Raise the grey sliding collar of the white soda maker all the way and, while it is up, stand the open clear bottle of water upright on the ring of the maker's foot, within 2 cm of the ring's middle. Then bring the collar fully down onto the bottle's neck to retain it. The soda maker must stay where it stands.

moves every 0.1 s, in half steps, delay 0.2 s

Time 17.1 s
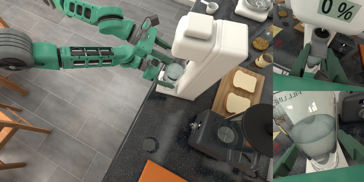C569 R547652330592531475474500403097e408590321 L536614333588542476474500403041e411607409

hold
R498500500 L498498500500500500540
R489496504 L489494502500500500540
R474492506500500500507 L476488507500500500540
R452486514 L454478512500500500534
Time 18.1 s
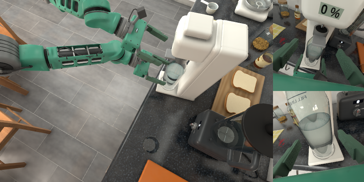C569 R535648333592531475474500403100e394594319 L524609337588542476474500404104e404605417

R442480513 L445474516e486500536
R461484510 L463480510e495504523
R481492504
R493498503 L494498501
L500500500
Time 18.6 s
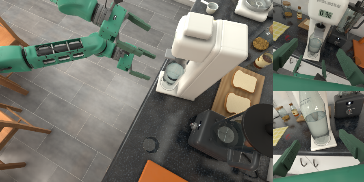C569 R518643338592531475474500403104e378594316 L509601341588542476474500404104e398603427

hold
hold
hold
hold
hold
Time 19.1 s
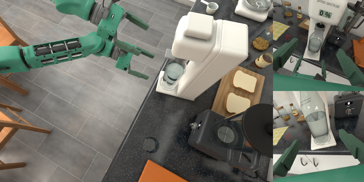C569 R518642338592531475474500403104e377594316 L508601341588542476474500403104e398603428

hold
hold
hold
hold
hold
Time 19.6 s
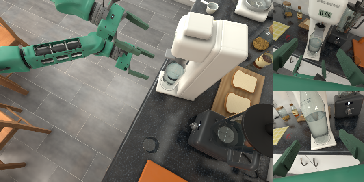C569 R518642338592531475474500403104e377594316 L508601341588542476474500403104e398603428

done
